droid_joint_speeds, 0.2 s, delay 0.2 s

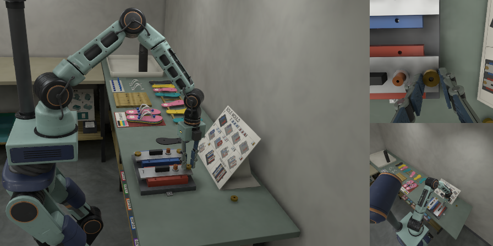R joints -20 48 -32 103 36 40 44, 527 -37 819, 0 -1 -100, 97 25 0, 28. Torso joints 352. Base. Camera 137 -1208 1559, 27 87 -41, 96 -26 8

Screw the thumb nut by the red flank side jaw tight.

[-0.30, 0.18, -0.43, -0.02, 0.41, 0.24, 1.69, 0.84, -0.005, 0.000, 0.000, 0.00]
